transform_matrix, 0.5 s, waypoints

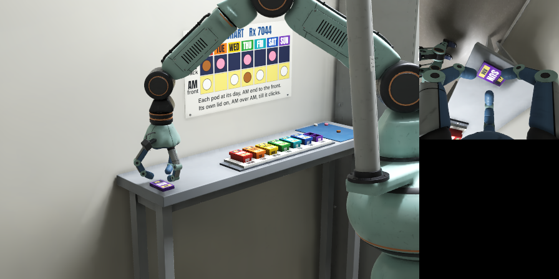R 396 413 879, 0 1 -100, 100 1 0, 48, tips 0 -32 133, 27 16 132, -28 16 133. Base. Camera -861 1261 1416, 75 -60 -28, -63 -78 -2
matrix: -0.011 1.000 0.004 0.396 1.000 0.011 0.006 0.413 0.006 0.004 -1.000 0.879; gripper: 0.048; thumb: 0.000 -0.032 0.133; index: 0.027 0.016 0.132; middle: -0.028 0.016 0.133
base: 0.000 0.000 0.000

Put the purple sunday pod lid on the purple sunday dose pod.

matrix: -0.011 1.000 0.003 0.395 1.000 0.011 0.006 0.412 0.006 0.003 -1.000 0.855
